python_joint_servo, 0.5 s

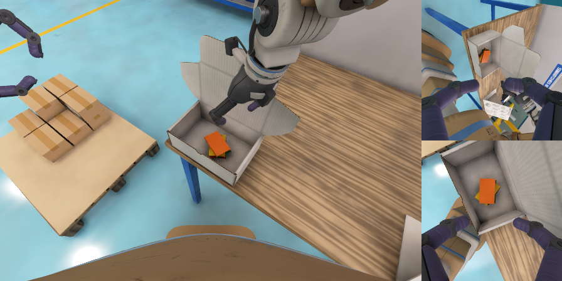R joints 130 7 -107 113 -60 16 -101, 363 -56 216, 22 12 -97, 49 -87 0, 60, tips 0 -39 137, 0 38 138. L joints 133 78 -100 115 -66 39 -77, 367 295 330, 27 -67 -69, 62 -43 66, 32, tips 0 25 130, 0 -24 130. Torso joints 481. Base. Head 0 57. Camera 92 3 537, 54 0 -84, 0 -100 0
right.servo_j([2.260, 0.130, -1.871, 1.972, -1.054, 0.273, -1.770])
right.gripper.move(0.060)
right.move_thumb(0.000, -0.039, 0.137)
right.move_index(0.000, 0.038, 0.138)
left.servo_j([2.324, 1.365, -1.748, 2.004, -1.158, 0.689, -1.336])
left.gripper.move(0.032)
left.move_thumb(0.000, 0.025, 0.130)
left.move_index(0.000, -0.024, 0.130)
torso.move(0.481)
base.move(0.000, 0.000, 0.000)
head.move(0.001, 1.002)

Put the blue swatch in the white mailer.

right.servo_j([2.489, 0.443, -1.830, 2.081, -1.128, 0.449, -1.916])
right.gripper.move(0.059)
right.move_thumb(0.000, -0.038, 0.137)
left.servo_j([2.326, 1.364, -1.748, 2.001, -1.161, 0.690, -1.338])
